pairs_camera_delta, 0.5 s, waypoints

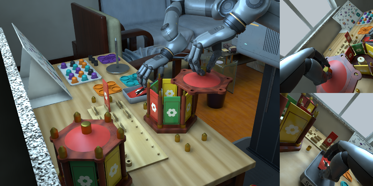R 42 -37 1258, -26 92 29, -80 -3 -60, 41, tips 17 18 124, 26 75 125, 6 75 125, -15 74 121. L 186 -74 855, -4 88 46, 100 1 7, 13, tips 17 -32 123, 25 -62 124, 6 -62 124, -13 -56 121. Base. Camera 627, -3 -88 -48

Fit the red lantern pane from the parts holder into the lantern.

R: position x=+9 y=-25 z=-8 rotation rx=+0.1 ry=+0.5 rz=+0.3 grip=+1 thumb thumb_x=+0 thumb_y=+0 thumb_z=+0 index index_x=+0 index_y=+0 index_z=+0 middle middle_x=+0 middle_y=+0 middle_z=+0 ring ring_x=+0 ring_y=+0 ring_z=+0 | L: position x=+0 y=+1 z=+0 rotation rx=+0.5 ry=+0.3 rz=+0.3 grip=-13 thumb thumb_x=+5 thumb_y=-33 thumb_z=-15 index index_x=-2 index_y=+21 index_z=-9 middle middle_x=+0 middle_y=+14 middle_z=-7 ring ring_x=+0 ring_y=-1 ring_z=+0 | base forward=+0 left=+0 turn_left=+0.0
